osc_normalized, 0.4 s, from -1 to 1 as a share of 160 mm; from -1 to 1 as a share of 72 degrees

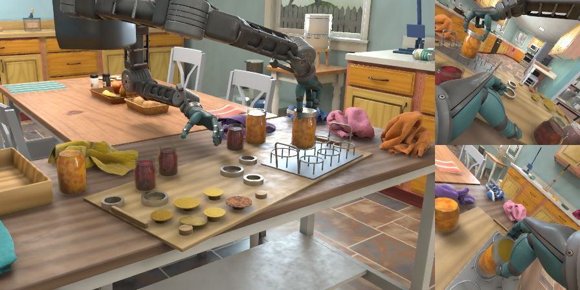R 665 -42 158, 0 0 -100, 44 90 0, 62, tips 15 8 125, 24 85 125, 7 85 125, -11 43 56. L 341 -123 87, -9 -89 -44, -99 11 -2, 86, tips 15 4 124, 21 -98 126, 4 -97 125, -12 -98 121. Base. Camera 607 -1502 496, -14 94 -30, 99 15 1

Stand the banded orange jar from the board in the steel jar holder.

[-0.001, -0.002, -0.022, 0.000, 0.000, 0.000, 0.02, 0.000, 0.000, 0.000, 0.000, 0.000, 0.000, 0.000, 0.000, 0.000, 0.000, 0.000, 0.000, 0.000, 0.000, 0.000, 0.000, 0.000, 0.000, -0.80, 0.000, 0.000, 0.000, 0.000, 0.000, 0.000, 0.000, 0.000, 0.000, 0.000, 0.000, 0.000, 0.000, 0.000, 0.000]
